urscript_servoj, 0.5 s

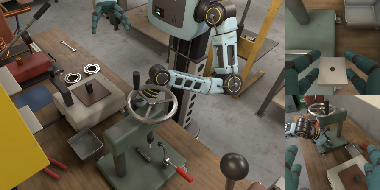R joints 69 54 -50 135 -98 57 -77, 418 -13 1243, 39 77 -51, 90 -43 5, 112, tips 19 -66 131, 19 66 131, -19 66 131, -19 -66 131. L joints 10 34 -21 119 -161 82 -57, 518 236 959, 58 1 -82, 1 -100 -1, 38, tips 19 27 131, 19 -27 131, -19 -30 132, -19 31 131. Torso joints 784. Camera 838 644 1646, -47 -53 -71, -75 66 0
servoj([1.1990, 0.9348, -0.8653, 2.3488, -1.7180, 1.0033, -1.3413]) # right
rq_move(0) # right
set_thumb([0.019, -0.066, 0.131]) # right
set_index([0.019, 0.066, 0.131]) # right
set_middle([-0.019, 0.066, 0.131]) # right
set_ring([-0.019, -0.066, 0.131]) # right
servoj([0.1802, 0.6004, -0.3601, 2.0719, -2.8146, 1.4294, -1.0030]) # left
rq_move(167) # left
set_thumb([0.019, 0.027, 0.131]) # left
set_index([0.019, -0.027, 0.131]) # left
set_middle([-0.019, -0.030, 0.132]) # left
set_ring([-0.019, 0.031, 0.131]) # left
set_torso([0.784])

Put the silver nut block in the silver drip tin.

servoj([1.1969, 0.9382, -0.8633, 2.3528, -1.7165, 1.0007, -1.3415]) # right
servoj([0.7750, 0.4477, -0.8026, 1.4913, -2.6998, 1.3199, -0.8787]) # left
rq_move(168) # left
set_index([0.019, -0.028, 0.131]) # left
set_middle([-0.019, -0.009, 0.125]) # left
set_ring([-0.019, 0.009, 0.125]) # left
